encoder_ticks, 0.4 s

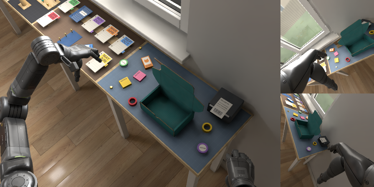R joints 70 60 -51 117 73 -72 20, 474 -213 1098, 14 4 -99, 84 52 14, 96, tips 15 -12 123, 21 106 124, 4 106 125, -13 107 122, -28 104 102. L joints 67 64 -24 102 69 -102 22, 461 406 1181, 0 0 -100, -100 0 0, 96, tips 15 12 123, 21 -106 124, 4 -106 125, -13 -107 122, -28 -104 102. Torso joints 327. Base. Camera 150 -220 2007, 36 40 -84, 64 -76 -9
2850,2734,1470,3378,2877,1234,2277,96,15,-12,123,21,106,124,4,106,125,-13,107,122,-28,104,102,2813,2771,1775,3208,2829,889,2294,96,15,12,123,21,-106,124,4,-106,125,-13,-107,122,-28,-104,102,327,0,0,2048

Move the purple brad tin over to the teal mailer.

2843,2737,1478,3379,2898,1204,2293,96,15,-12,123,21,106,124,4,106,125,-13,107,122,-28,104,102,2813,2771,1775,3208,2829,889,2294,96,15,12,123,21,-106,124,4,-106,125,-13,-107,122,-28,-104,102,328,0,0,2048
